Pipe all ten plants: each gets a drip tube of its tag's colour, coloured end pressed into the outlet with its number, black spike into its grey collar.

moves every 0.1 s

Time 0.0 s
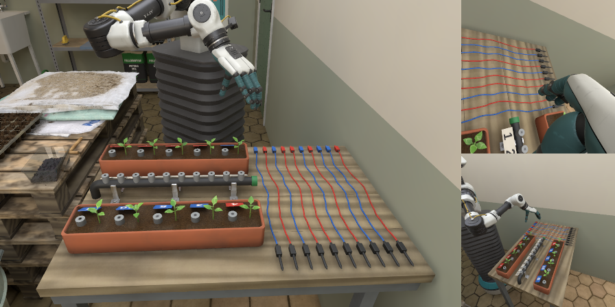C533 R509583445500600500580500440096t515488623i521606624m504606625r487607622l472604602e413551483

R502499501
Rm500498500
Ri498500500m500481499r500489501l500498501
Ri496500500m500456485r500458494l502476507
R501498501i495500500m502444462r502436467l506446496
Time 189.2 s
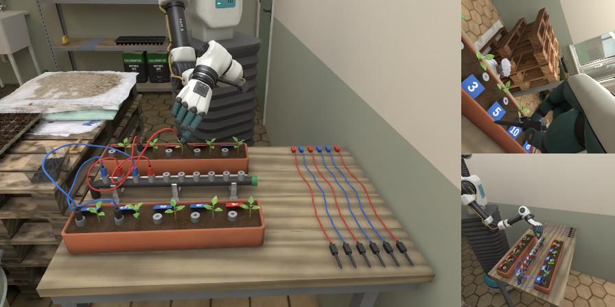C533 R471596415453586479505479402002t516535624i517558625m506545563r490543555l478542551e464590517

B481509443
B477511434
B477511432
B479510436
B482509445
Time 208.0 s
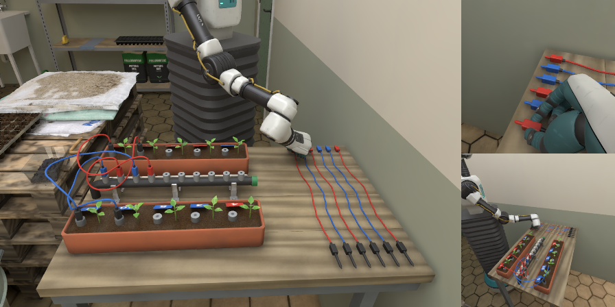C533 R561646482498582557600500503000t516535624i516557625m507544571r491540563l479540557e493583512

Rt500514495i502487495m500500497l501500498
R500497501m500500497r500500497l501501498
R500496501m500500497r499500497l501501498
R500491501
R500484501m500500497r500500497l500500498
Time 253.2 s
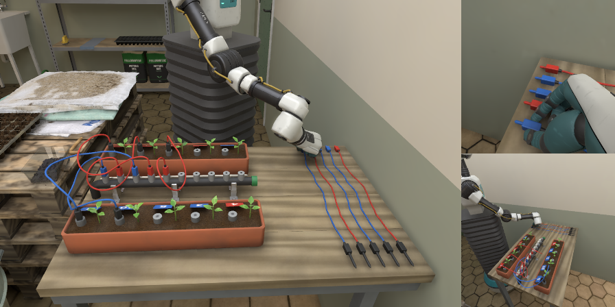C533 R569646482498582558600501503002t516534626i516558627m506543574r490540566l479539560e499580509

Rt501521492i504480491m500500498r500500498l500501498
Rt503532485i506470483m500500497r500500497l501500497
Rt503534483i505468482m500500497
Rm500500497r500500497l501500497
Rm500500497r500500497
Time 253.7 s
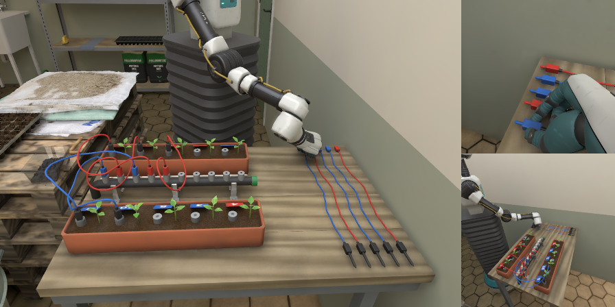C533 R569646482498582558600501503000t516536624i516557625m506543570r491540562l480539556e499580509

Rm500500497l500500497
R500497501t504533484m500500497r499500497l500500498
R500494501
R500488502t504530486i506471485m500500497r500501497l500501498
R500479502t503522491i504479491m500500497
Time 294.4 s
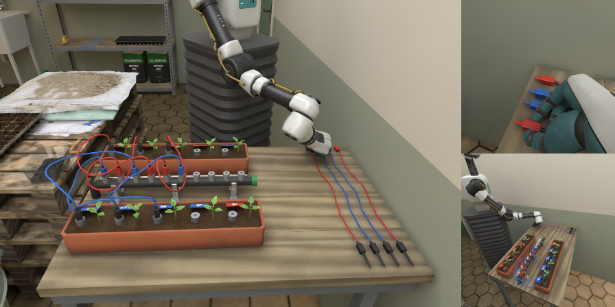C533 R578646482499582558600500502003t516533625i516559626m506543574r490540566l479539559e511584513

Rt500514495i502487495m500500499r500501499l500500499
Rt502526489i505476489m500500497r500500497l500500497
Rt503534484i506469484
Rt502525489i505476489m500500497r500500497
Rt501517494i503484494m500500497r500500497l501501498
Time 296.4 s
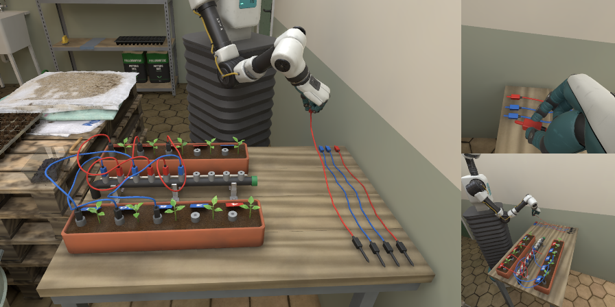C533 R567601473505591541594509468000t516536624i516558625m506545563r490543556l478542551e507590522

R480448492487516495500
R479451490486516495500
R478460485485517498500
R477470478486517503500
R477484470489517510500
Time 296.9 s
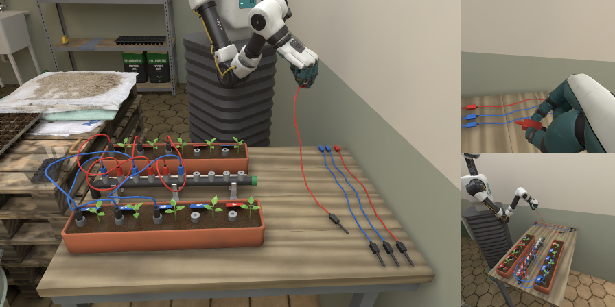C533 R556579465518597514581493441000t516536624i516558625m506545563r490543556l478542551e507590523

R476495463491518516500
R476504459494517520500
R475507457496517522500
R473508456497517524500
R471509457498516525500
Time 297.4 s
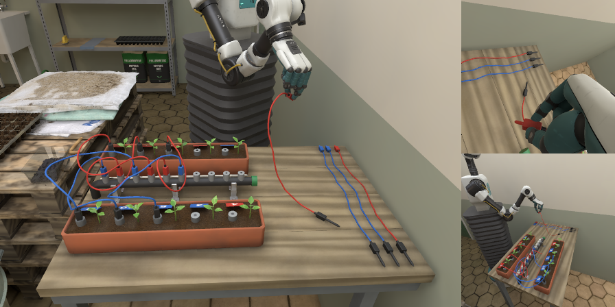C533 R542581443487599502558509419000t516536624i516558625m506545563r490543556l478542551e511584512

R468509460498516525500
R465510463497516524500
R460510469496517523500
R455510476496517522500
R451510485496518522500
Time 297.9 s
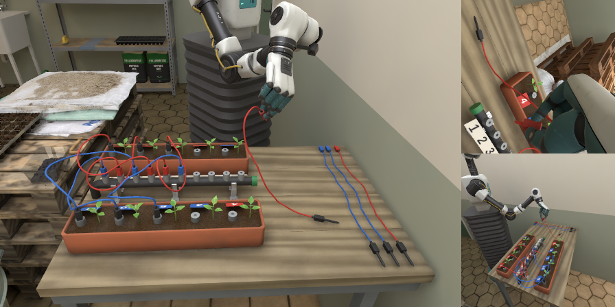C533 R521586425451587508525522406000t516536624i516558625m506545563r490543556l478542551e508579502

R450511492496519522500
R451515497496518521500
R453519499495517519500
R456524500494516518500t505527488i506472486
R460529500493514516500t504519493i504479491m500500499r499501499l500500499
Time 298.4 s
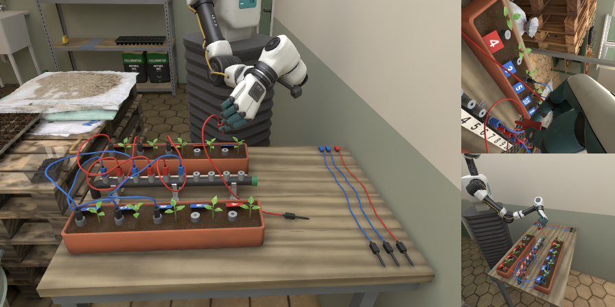C533 R496594422428566521486516402000t516536624i516558625m506545563r490543556l478542551e498582501

R466536500493511514500t503513496i503486495
R472541501492509512500t502513496
R480542502492507509500
R486538503493504506500t501514495
R492530503496502504500
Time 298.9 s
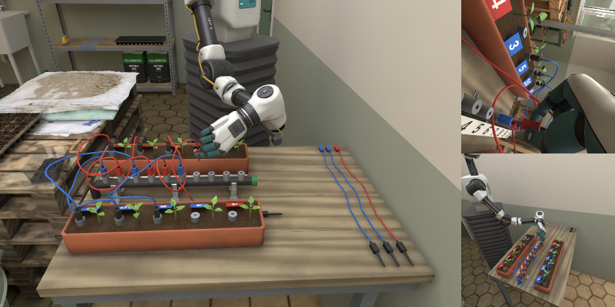C533 R482614422420555525470499405001t517535624i518558625m506545562r490544555l478542550e492586504

R496522502498501502500
R499512501
R500506501499500500500
R500502502
hold
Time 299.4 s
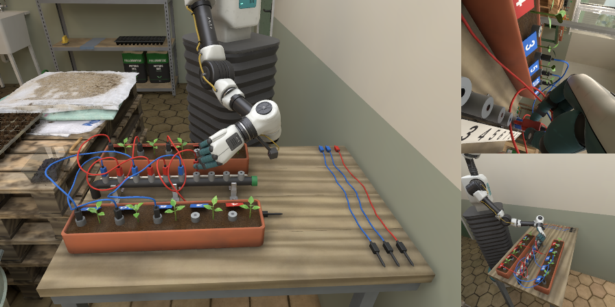C533 R481622422419554525469497405001t517535624i518558625m506545562r490544555l478542550e492586504

hold
hold
R501500500499500500500
R501502500498500501500
R501503501
R500502501
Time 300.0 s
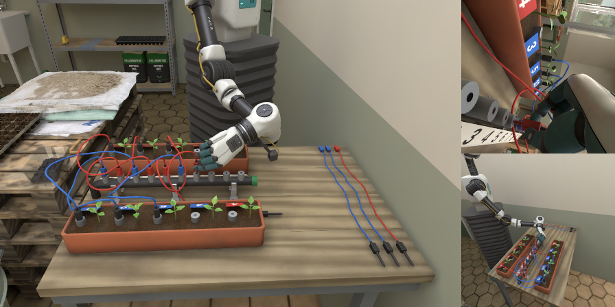C533 R481623422419553524469495405001t517535624i518558625m506545562r490544555l478542550e492586504

R500501501t503514495i501485494m500500501r500500501l501500501
hold
hold
hold
hold
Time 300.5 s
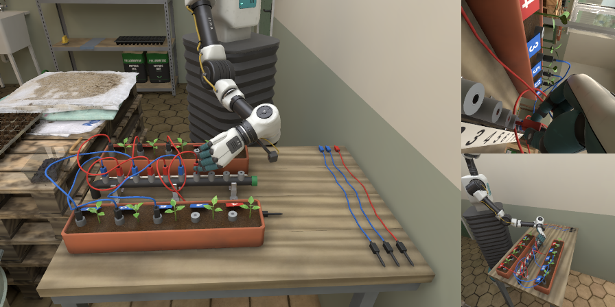C533 R481624422419553524469495405001t517535624i516557625m506545563r490543556l478542551e493586504

R499501503500497500500
R498504504500494500500
R498506505500492500500t503516495i503484494
R499506505500492500500t504519493i504481492
R499507505500491500500t505522491i504478490
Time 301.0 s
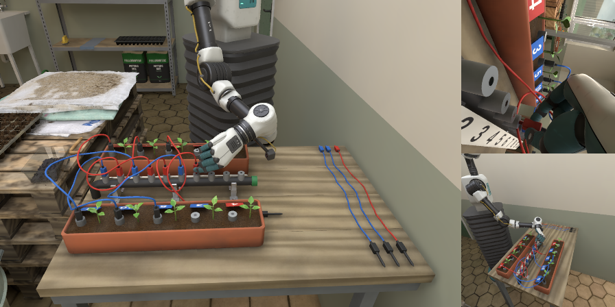C533 R480625423417553516478494403001t516536624i518558625m506545563r490543556l478542551e489589509

R499506504500492500500t504525489i503474487
R499506504501495500500t505527488i502471485
Rt507530486i506469483
R499504503
hold
R499503503t508530486
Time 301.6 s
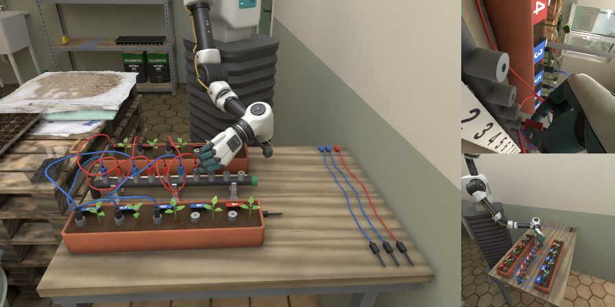C533 R481626423416553509486494401000t514536624i516558625m506545563r490543556l478542551e487591512

R500499502
R500496501500500500500
R500495501
R500495501t506528487i505473486
Rt506529486i506472485
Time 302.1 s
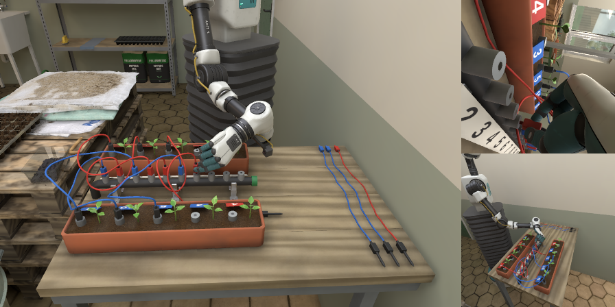C533 R480625423416553509486495401000t517536624i517557625m506545563r490543556l478542551e487592512

Rt505531485i506470484
hold
hold
R500497501500500499500t502516494i502484493
R500497501500499496500t501500500i499500500
R498496501499498488500t500498500i500502500
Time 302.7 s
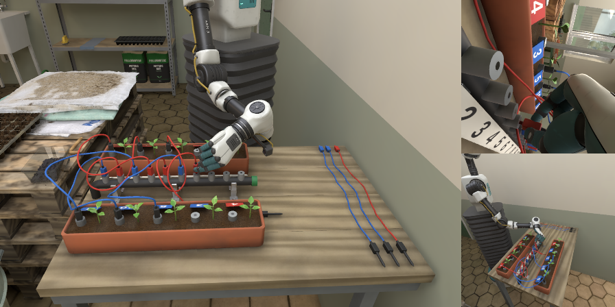C533 R480625423417555509486495401002t517535624i516558625m506545563r490543556l478542551e486592512

R497495502499497480500t500497500i500503500
R495495502499496474500
R494494502499496471500
R493492502499496468500t500499500m500500501r500499501l500500501
R494490502499495468500i500501500m500498503r500498503l501498502
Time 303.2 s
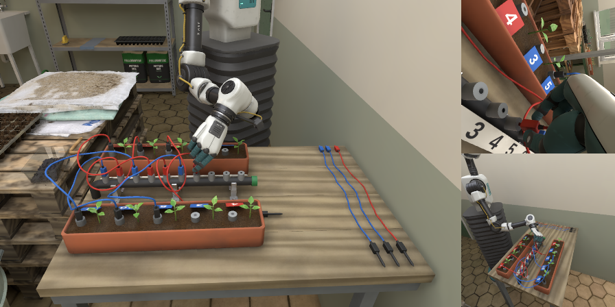C533 R479624423450586503491499400006t517532624i516560625m506545563r490543556l478542551e467593515

R494488501499495469500t499499500m500498504r500498503l500498503
R495488501499495470500m500498504r500498503l500499502
R496489502500496473500m500500502r500500502l500500502
R498492502500497479500m500501503r500500502
R499495501500498487500t499500500i499501500m500501504r500500503l500500502
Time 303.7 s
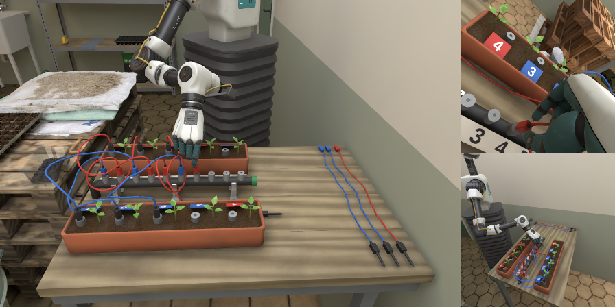C533 R478620423495600500499500400006t516531624i516562625m507543568r490541561l478540555e432579513

Rm500500505r500500503
Rm500500504l500500502
Rr500500502
Rm500500502r500500502l501500502
hold
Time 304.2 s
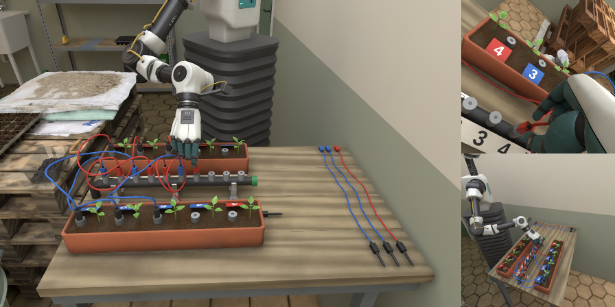C533 R478619423500600500500500400007t515531624i515563625m507543574r490541565l478540558e428576512

hold
R501500500r500499501l500499501
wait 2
Rm499501501l501499501
hold
R501498500500503500500t500504500i501496500
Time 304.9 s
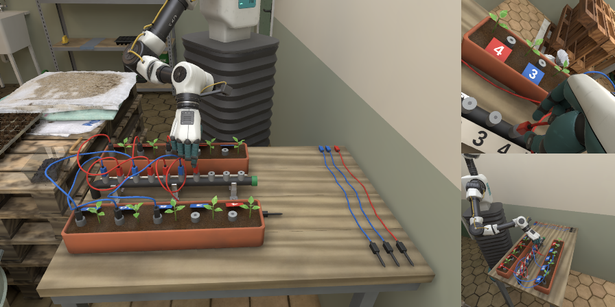C533 R478620423500600500500500400007t515531624i515563625m506544574r490540566l479539560e429576512

R502498500500507500500
R502498501500508500500i500496500
R501498501500508501500t500504500i500496500
R501498501500506501500
R501500501t500506498i501493498m500500499r500500499l500500499
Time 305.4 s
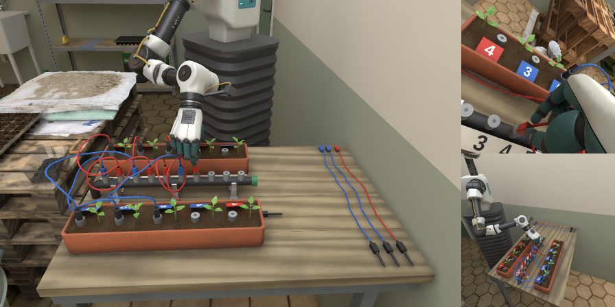C533 R478619423500600500488500401000t516536624i516557625m506544575r490540566l479539560e434580513

R501501501t499502500i500499500r500501500l500501500
R500502500t501510496i502490496m500500498r500500499l500501499
R501503501t502521491i504479490m500500497r500500497l500500498
R501506501t504530485i506471484r500500497l501500497
R501509501m500500497r500500497
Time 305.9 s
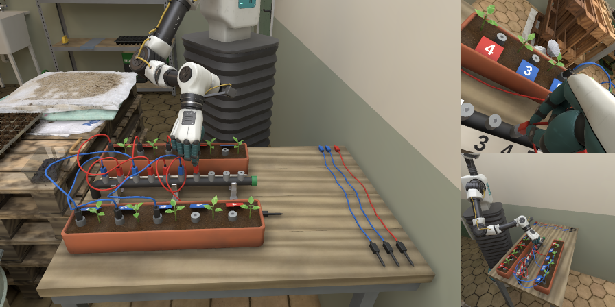C533 R478620423500600499487499401000t516540623i517554624m506544572r490540563l479539557e435581513

R500512502m500500497r500500497l501501498
R500515503l501500498
R499517504m500500497r500500497l500500498
R499517503t503528486i506472485m500500497r500500497l500500498
R499517504t503527487i506473486l500500498
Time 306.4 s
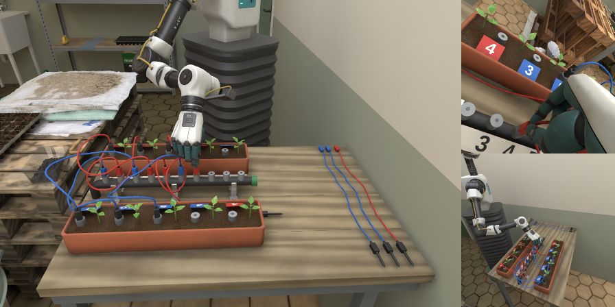C533 R478622423500600498488498401000t516540623i516554624m506544568r490540560l479540554e436582514

R499518504t502526487i505474486m500500497r500501497l500501498
Rt502526488i505474487l500501498
Rt502525488i505475487m501500497
Rr500501499l500501499
hold
R499517503t502522490i504478489
R499516503t500509496i502490496m499499504r500499502l501499503
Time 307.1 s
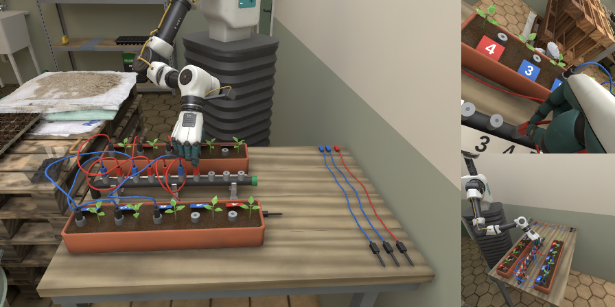C533 R478622423500600497488497401000t516540623i517554624m507544564r490542556l478541551e436582514

R499513503t499494500i499505500r500499505l501498507
R500510502502500500500t498489501i498511501m500499506l500499505
R500505502501500500500t498488502i498512502m500500504l500499503
R501498501500500500500t499489502i498514503r500500502l500500502
R502487500499500501500t500496501i499509502m500500503
